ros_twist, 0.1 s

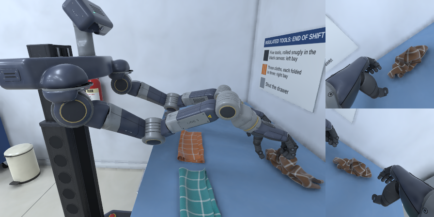R 692 -130 963, 24 7 -97, 97 0 24, 49, tips 15 15 124, 21 79 126, 4 79 125, -13 80 122, -27 81 110. L 740 107 928, 24 -7 -97, -97 0 -24, 60, tips 14 -10 124, 21 -84 125, 4 -84 125, -13 -85 122, -27 -87 110. Base. Camera 406 -657 1282, -12 95 -30, 99 12 -4

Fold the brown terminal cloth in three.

right_twist: {linear: {x: 0.000, y: 0.000, z: 0.000}, angular: {x: 0.00, y: 0.00, z: 0.00}}
right_gripper: {position: 0.050}
right_thumb: {thumb_x: 0.000, thumb_y: 0.000, thumb_z: 0.000}
right_index: {index_x: 0.000, index_y: 0.000, index_z: 0.000}
right_middle: {middle_x: 0.000, middle_y: 0.000, middle_z: 0.000}
right_ring: {ring_x: 0.000, ring_y: 0.000, ring_z: 0.000}
right_little: {little_x: 0.000, little_y: 0.000, little_z: 0.000}
left_twist: {linear: {x: 0.029, y: -0.010, z: -0.019}, angular: {x: 0.00, y: 0.00, z: 0.00}}
left_gripper: {position: 0.060}
left_thumb: {thumb_x: 0.000, thumb_y: 0.000, thumb_z: 0.000}
left_index: {index_x: 0.000, index_y: 0.000, index_z: 0.000}
left_middle: {middle_x: 0.000, middle_y: 0.000, middle_z: 0.000}
left_ring: {ring_x: 0.000, ring_y: 0.000, ring_z: 0.000}
left_little: {little_x: 0.000, little_y: 0.000, little_z: 0.000}
cmd_vel: {linear: {x: 0.000, y: 0.000}, angular: {z: 0.00}}
